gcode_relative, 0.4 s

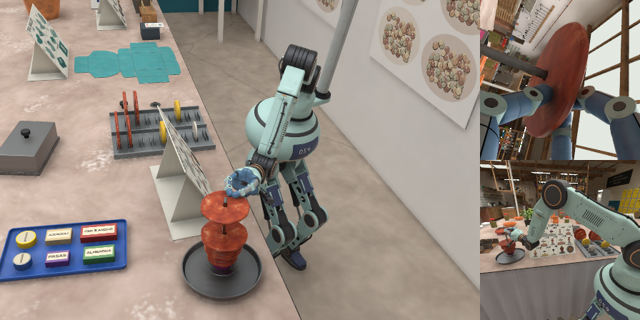R 398 -648 251, 49 -85 19, -10 17 98, 5, tips 0 -16 146, 7 5 144, -5 5 146. Base. Camera 1196 -1258 1060, -65 51 -56, 58 81 6

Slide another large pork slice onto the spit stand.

G91 G1 X0.3 Y-0.1 Z-43.3 A4.5 B2.2 C0.1 S0.0
